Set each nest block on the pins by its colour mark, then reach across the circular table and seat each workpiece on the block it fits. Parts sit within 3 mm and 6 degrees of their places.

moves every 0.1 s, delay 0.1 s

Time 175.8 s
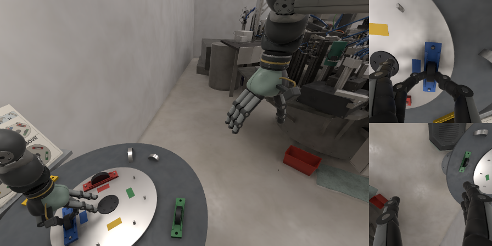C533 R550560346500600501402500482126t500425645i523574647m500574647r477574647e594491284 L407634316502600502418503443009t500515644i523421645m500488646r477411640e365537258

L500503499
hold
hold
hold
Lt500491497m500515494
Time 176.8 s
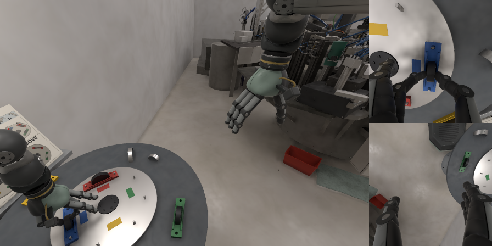C533 R550560346500600501402500482126t500425645i523574647m500574647r477574647e594491284 L407632317502600502417503445014t500517644i523421645m500485646r477411640e365536258

L472480517500514501500t500503500m500498499e504489501
L457490528500520501500i500488494m500495500r500493495e507491508
L449496534499523501500t500504501i500484490m500495501r500491493
L446498536499524502500t500503501i500484489r500493495
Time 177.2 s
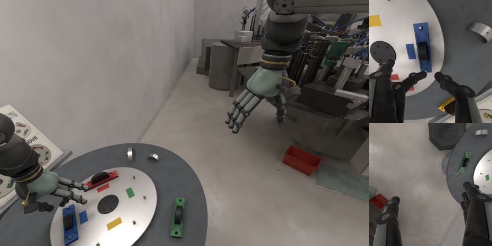C533 R550560346499600501402500482126t500425645i523574647m500574647r477574647e594491285 L392625327502600501406502465018t500518644i523414642m500483646r477408638e367533261

L446498536500525502500i500491493r500496497
L449498534501524502500i500493494m500499500r500496497
L456498529501521502500m500499500r500496496
L463498524500517502500t500501500r500496496
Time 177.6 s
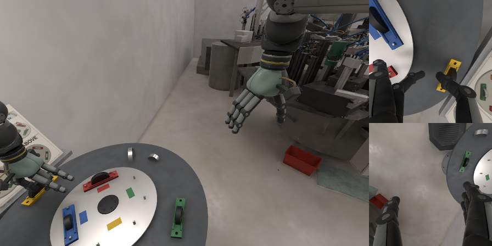C533 R550560346500600501402500482126t500425645i523574647m500574647r477574647e594491284 L369625342501600500400501500022t500520645i523406636m500481646r477403634e375533272

L473498518500513502500r500496496
L482499512500509501500r500498498
L492499505
L498499500501501501500
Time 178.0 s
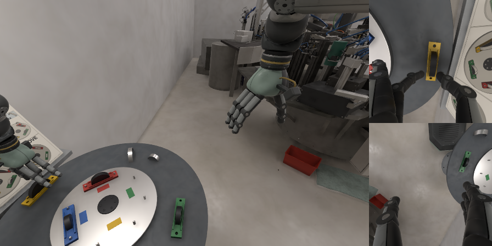C533 R550560346500600501402500482126t500425645i523574647m500574647r477574647e594491284 L358625349500600499402501518023t500521645i523406636m500480646r477404635e381535280

Lr500496497
hold
L502500499r500495496
L502507499r500496496
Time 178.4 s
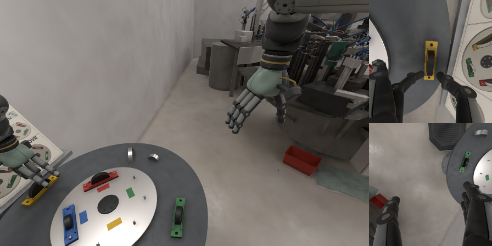C533 R550560346500600501402500482126t500425645i523574647m500574647r477574647e594491284 L358625350500600500402500518023t500521645i523406636m500480646r477402633e381535280

L502514498r500496496
L501520497
L500521498t500499500i500492493m500501500e498518504
L500517498t500496500m500505500
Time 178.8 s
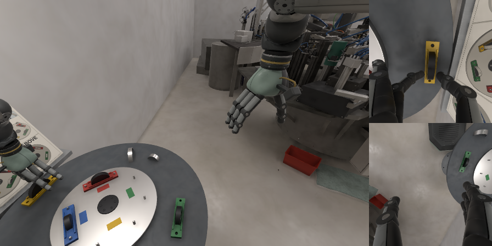C533 R550560346500600501402500482126t500425645i523574647m500574647r477574647e594491284 L358632349500600500402500518023t500521645i523406636m500480646r477401632e379540280

L500511499
L502505499t500496500i500494495m500505500
Lt500496500m500505500
Lt500496500m500505500
